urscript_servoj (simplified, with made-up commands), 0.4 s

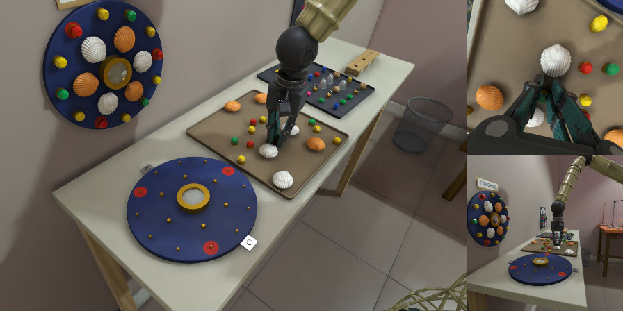R joints 129 21 20 109 -53 -36 -36, 706 -203 30, 0 1 -100, 99 -17 0, 18. Torso joints 626. Base. Camera 630 418 523, 21 -70 -69, -93 -35 6
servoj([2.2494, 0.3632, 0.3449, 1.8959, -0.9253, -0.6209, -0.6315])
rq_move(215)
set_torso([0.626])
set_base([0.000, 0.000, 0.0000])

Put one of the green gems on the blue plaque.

servoj([2.2918, 0.3643, 0.3640, 1.9044, -0.8953, -0.6612, -0.6404])
rq_move(255)
set_base([0.000, 0.000, 0.0004])
